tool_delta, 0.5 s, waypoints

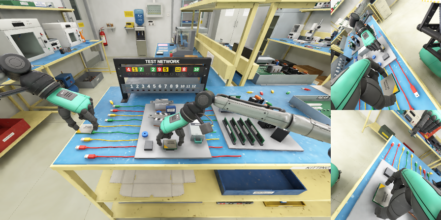R 17 401 302, 0 100 -1, -100 0 -1, 40, tips 15 9 125, 15 84 125, 6 44 74, -10 40 66, -22 39 60. L -267 303 294, 0 100 0, -100 0 0, 32, tips 15 -14 124, 15 -76 125, 6 -45 62, -10 -43 56, -22 -42 51. Base. Camera 432, 0 61 79, 100 0 0

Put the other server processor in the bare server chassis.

R500500500500500500491t500507500i500492500m501500500r500499500l501500499 L437403501500500499485t501484498i501514498m500500500r500500500l501501501 B500500500
